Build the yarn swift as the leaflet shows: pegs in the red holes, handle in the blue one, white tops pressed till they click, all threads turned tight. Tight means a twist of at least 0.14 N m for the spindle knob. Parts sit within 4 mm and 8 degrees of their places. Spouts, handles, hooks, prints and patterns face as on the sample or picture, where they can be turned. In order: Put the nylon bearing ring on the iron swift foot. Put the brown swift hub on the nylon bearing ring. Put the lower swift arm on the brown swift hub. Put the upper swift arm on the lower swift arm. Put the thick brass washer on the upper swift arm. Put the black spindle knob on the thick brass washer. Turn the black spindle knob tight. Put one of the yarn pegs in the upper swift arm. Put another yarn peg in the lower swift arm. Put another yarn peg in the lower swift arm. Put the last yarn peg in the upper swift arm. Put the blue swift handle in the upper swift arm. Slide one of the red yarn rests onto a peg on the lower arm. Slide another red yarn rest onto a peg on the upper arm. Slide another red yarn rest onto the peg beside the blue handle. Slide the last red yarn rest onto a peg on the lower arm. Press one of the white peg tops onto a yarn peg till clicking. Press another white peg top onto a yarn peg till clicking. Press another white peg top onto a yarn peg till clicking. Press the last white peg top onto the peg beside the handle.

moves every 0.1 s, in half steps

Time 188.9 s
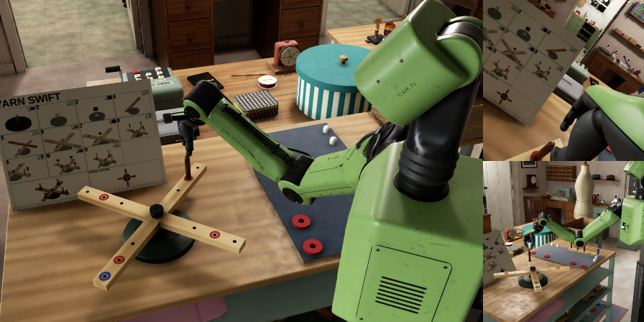C537 R472694518496600501467498594017t515524625i516569626m506543574r490540566e542683472

R500500500
hold
B500500497
B500500489
B500500476
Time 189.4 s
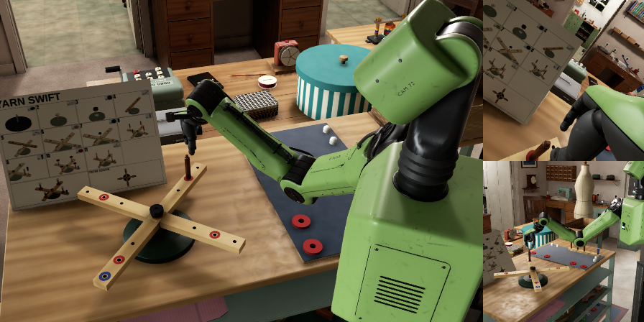C537 R474694520496600501469498595017t515524625i516569626m506543574r490540566e543683472

R504500501 B500500463
B500500453
B500500444
R500500500500502500500 B500500436
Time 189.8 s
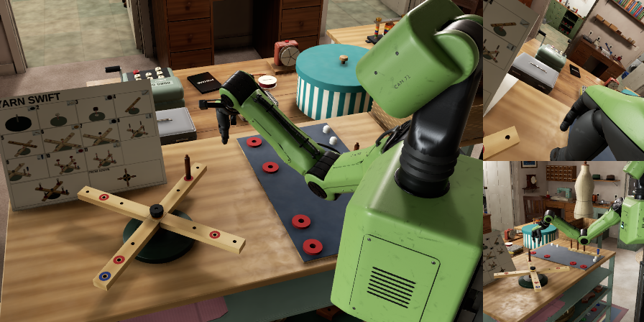C537 R498694534497600502484498599017t515524625i516569626m506543574r490540566e557683476

B500500429
R502498500 B500500425
B500500423
B500500424
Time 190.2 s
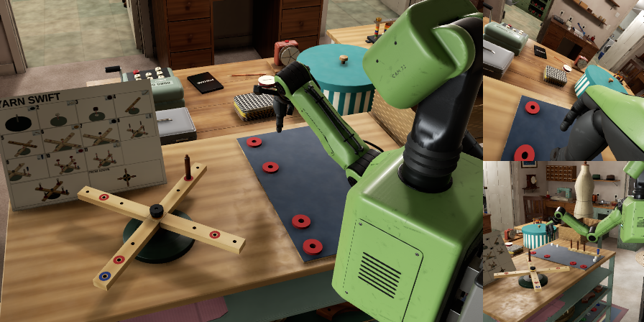C537 R538694548497600502507498600017t515524625i516569626m506543574r490540566e581683478

B500500426
B500500430
B500500436
R500500500 B500500444
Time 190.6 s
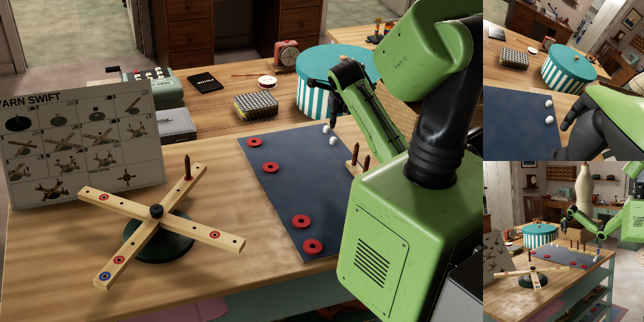C537 R574694552497600503527498596017t515524625i516569626m506543574r490540566e603683475

B500500454
R498500500 B500500465
B500500476
R496500499500500500500 B500500488
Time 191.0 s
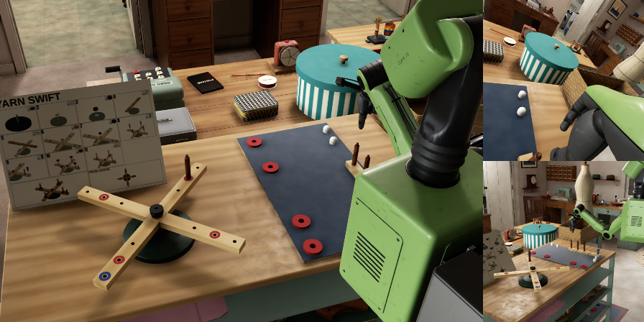C537 R592694552497600503537498593017t515524625i516569626m506543574r490540566e615683472

hold
hold
hold
hold
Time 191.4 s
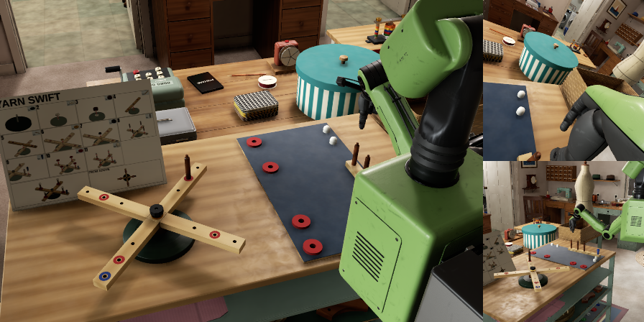C537 R591694552497600503537498593017t515524625i516569626m506543574r490540566e615683471

R494518499496492497500
R488540498493486495500
R490560499495490495500
R496566499498494498500
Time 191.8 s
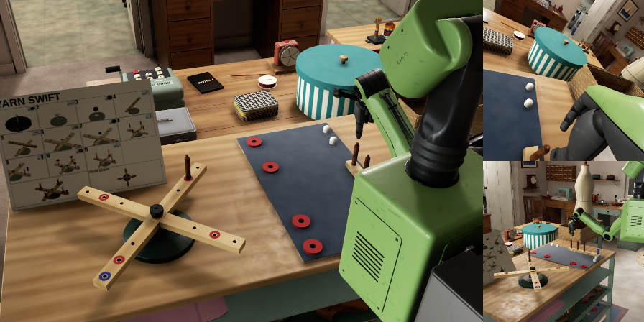C537 R590704551500600499530501595017t515524625i516569626m506543574r490540566e614686469

R500542498
R500514498502500500500
hold
hold
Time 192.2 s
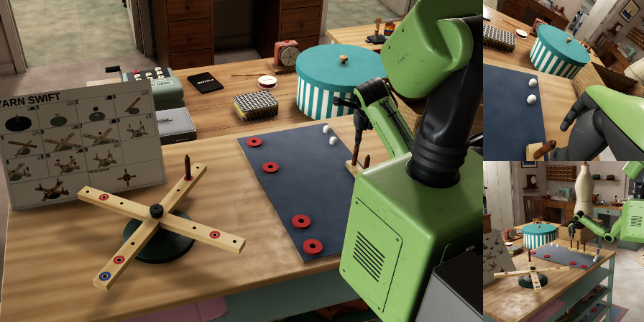C537 R590707551500600500529500596017t515524625i516569626m506543574r490540566e615688467

hold
hold
R502498502
R504498503
hold
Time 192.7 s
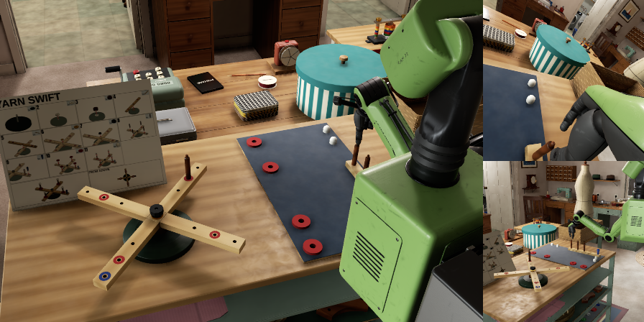C537 R590707552500600500529500596017t515524625i516569626m506543574r490540566e615687467

hold
hold
R497520495500498500500
R495538495500496500500
R497548495500496500500
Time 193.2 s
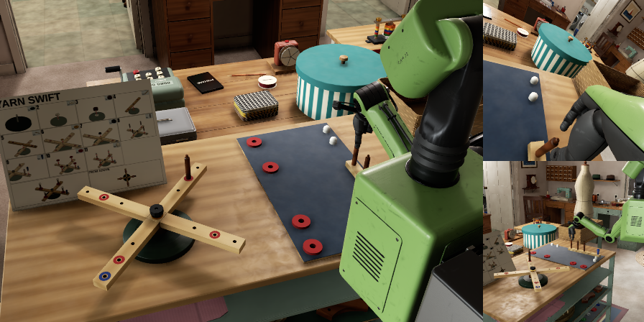C537 R590711551500600500528500596017t515524625i516569626m506543574r490540566e615689466

R498544500500496500500t500507500i499495500
R500536500500496500500i499494500
R500524500t500503499i500498499
R498514498t501507498i501493498m500500499r500500499
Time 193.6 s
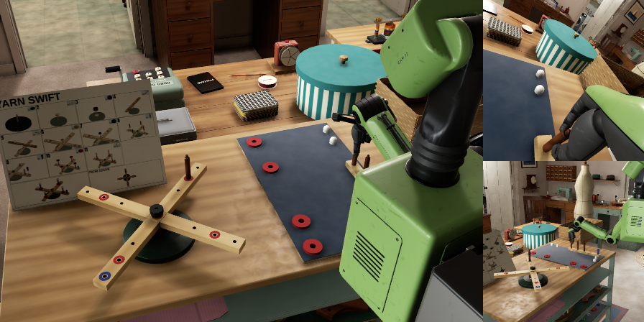C537 R590719551500600500525500597009t515530625i515564625m506543574r490540566e616691463

Rt500501500i500498500m500500501r500500501
Rr500500501
R500498500t500501501i500499501m500500501
Rt500505500i501495500
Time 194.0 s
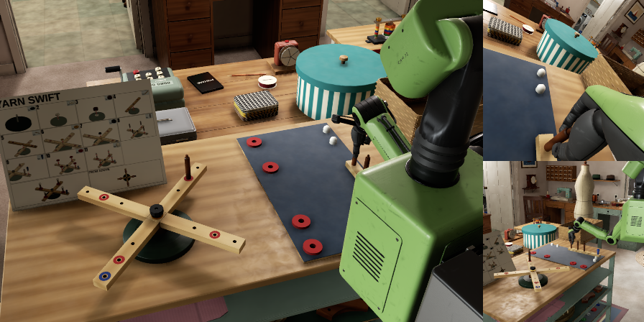C537 R590720551500600500525500597006t515532625i515562626m506543575r490540567e616691463

Rt500506500i501494500
Rt500502499i500498499
Rt501507498i501493498m500500499r500500499
Rt501512496i502488496m500500497r500500497
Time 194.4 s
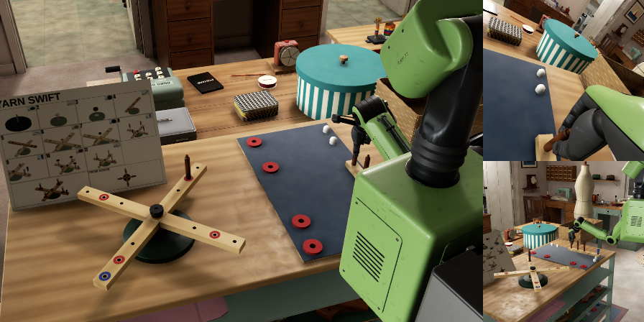C537 R590719551500600500525500597002t515534625i516559626m506543575r490540566e616691463

Rt501515495i502486495
Rm500500497r500500497
Rt502515495i502486495m500500497r500500497
Rm500500497r500500497
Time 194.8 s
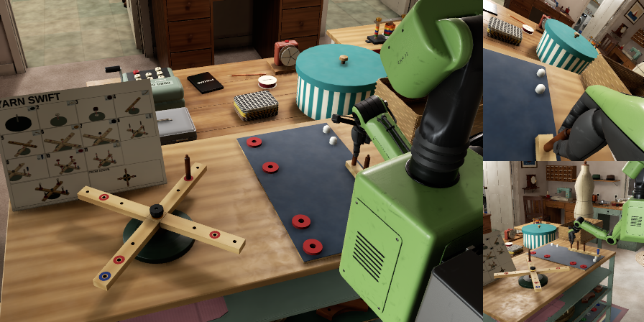C537 R590719551500600500525500597001t515535624i516558625m506544571r490540562e616691463

Rm500500497r500500497
R500496500
R500478500m500500497r500501497
R498456502500502500500
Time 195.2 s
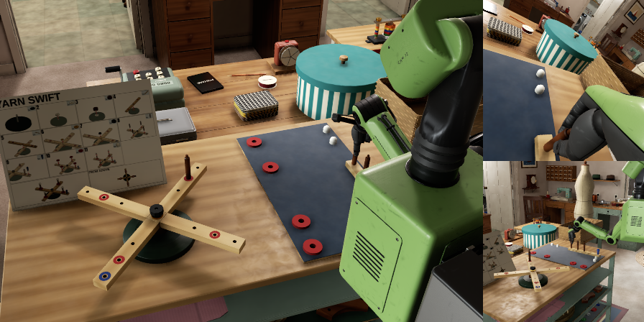C537 R590718551500600500526500597001t515535624i516558625m506544567r490541559e616691463

R495444505500504500500m500500497r500501498
R490442515498500500500
R470454540496490499500m500500497r500501499
R448468563496480501500
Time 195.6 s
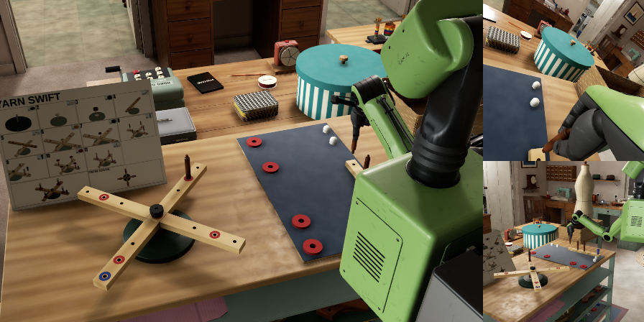C537 R587706555500600499524501597001t515535624i516558625m506544564r490542557e611685470

R439476574498476502500
R439476574502474500500
R447478561504476501500
R459482546506482501500
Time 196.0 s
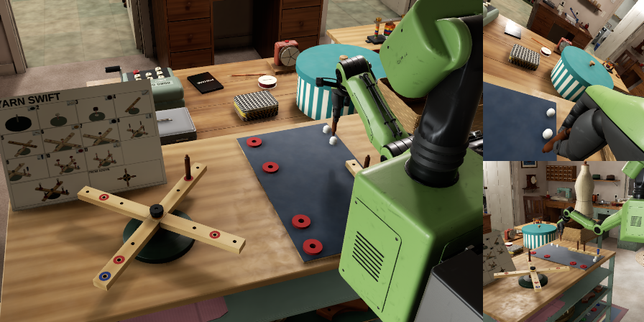C537 R574701570500600498506502600001t515535624i516558625m506544563r490542556e598672480

R478490527504490501500
R491496509502496500500
hold
hold
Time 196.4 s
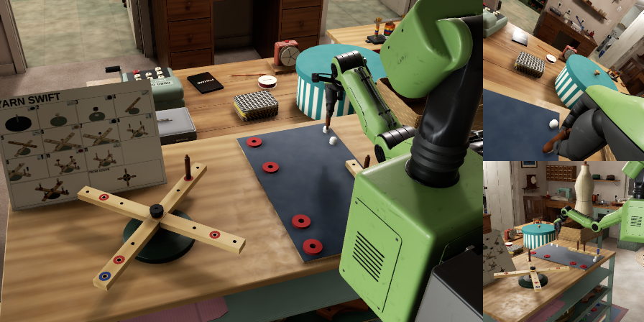C537 R571700574500600500501500600001t515535624i516558625m506544563r490542556e595669482

hold
B500500505
B500500515
B500500527
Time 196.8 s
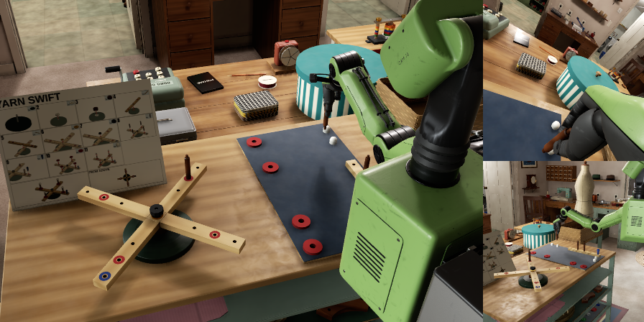C537 R568700574500600500500500600001t515535624i516558625m506544563r490542556e593669482

R496500499 B500500537
Rt503515495m500501500r500501499 B500500546
B500500555
R498500498 B500500562
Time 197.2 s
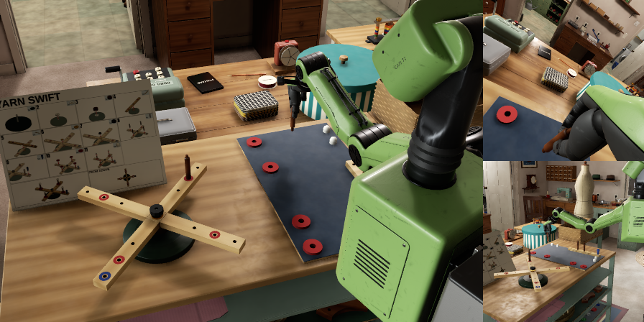C537 R540700570500600500486500599001t515535624i516558625m506545563r490543556e578669483

B500500568
B500500573
B500500576
B500500578
